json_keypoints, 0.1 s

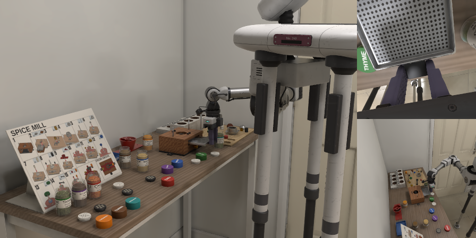R 596 -65 65, -3 -1 -100, 36 -93 0, 29. Base. Camera -771 1249 620, 76 -61 -23, -63 -78 0
{"arm": {"points": [599.8, -63.6, 185.3, 587.4, -42.2, 65.3, 605.3, -88.2, 65.4]}, "base": [0.0, 0.0, 0.000]}

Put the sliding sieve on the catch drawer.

{"arm": {"points": [618.3, -56.4, 185.3, 611.6, -48.6, 65.3, 618.8, -67.2, 65.3]}, "base": [0.0, -0.3, 0.000]}
